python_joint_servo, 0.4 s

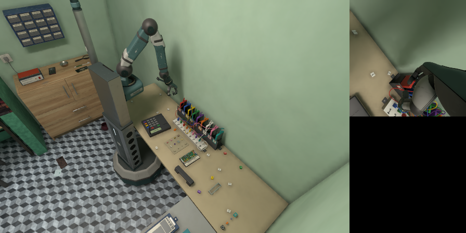R joints 35 30 143 -18 -31, 338 -202 227, -29 -18 -94, 95 -16 -27, 11, tips 17 29 106, 18 65 108, 6 44 75. Torso joints 806. Base. Camera -541 -1028 1249, 51 46 -73, 68 -73 1
arm.servo_j([0.614, 0.530, 2.495, -0.307, -0.546])
arm.gripper.move(0.011)
arm.move_thumb(0.017, 0.029, 0.106)
arm.move_index(0.018, 0.065, 0.108)
arm.move_middle(0.006, 0.044, 0.075)
torso.move(0.806)
base.move(0.000, 0.000, 0.000)

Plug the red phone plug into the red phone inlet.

arm.servo_j([0.578, 0.821, 2.528, -0.606, -0.518])
arm.gripper.move(0.019)
arm.move_thumb(0.017, 0.023, 0.106)
arm.move_index(0.017, 0.071, 0.108)
arm.move_middle(0.006, 0.044, 0.074)
base.move(0.000, 0.000, -0.001)
